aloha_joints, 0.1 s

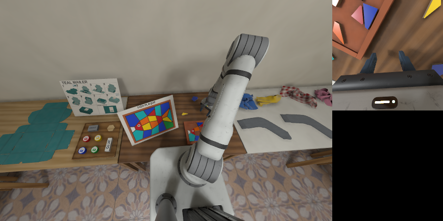R joints 27 45 116 3 21 -158, 466 -206 63, -3 4 -100, 79 61 0, 54. Torso joints 601. Base. Camera -5 145 820, 56 -4 -83, -8 -100 0
[0.480, 0.793, 2.024, 0.058, 0.370, -2.763, 0.49, 0.601, 0.000, 0.000, 0.000]

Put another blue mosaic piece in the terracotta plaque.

[0.401, 0.852, 1.854, 0.043, 0.460, -2.730, 0.49, 0.601, 0.000, 0.000, 0.000]
